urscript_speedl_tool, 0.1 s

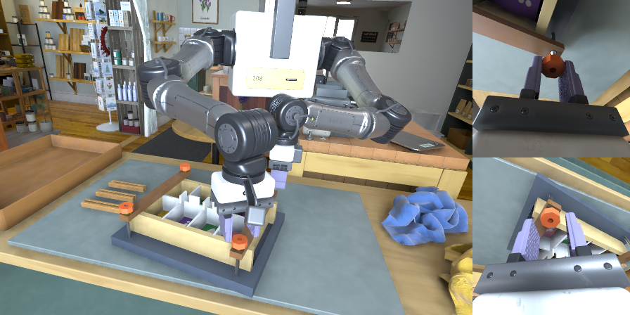R 23 304 403, 0 100 0, -95 0 -32, 39. L 122 316 617, 0 100 0, 17 0 99, 26. Base. Camera 454, 2 39 92, 100 -6 0

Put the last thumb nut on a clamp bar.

speedl(in_tool([0.000, 0.000, 0.000, 0.00, 0.00, 0.00]), a=5) # right
rq_move(148) # right
speedl(in_tool([0.005, 0.001, 0.016, 0.00, 0.00, 0.00]), a=5) # left
rq_move(205) # left
set_base([0.000, 0.000, 0.00])
